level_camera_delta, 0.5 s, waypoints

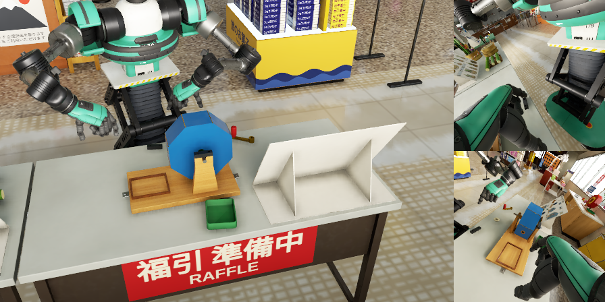R -374 687 1084, -3 98 18, 98 0 20, 54, tips 15 0 124, 15 94 125, 6 43 74, -10 41 66, -21 39 60. L -166 801 1449, -2 97 25, 99 0 11, 72, tips 15 12 123, 15 -106 124, 6 -44 74, -10 -40 66, -21 -39 60. Base. Camera 951, -1 57 82, 100 1 0

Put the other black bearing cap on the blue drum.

R500500500500500499501t500500500i500501500m500500500r500500500l500500499 L500499500t500500500i500500500m500500500r500500501l500500500 B425434481
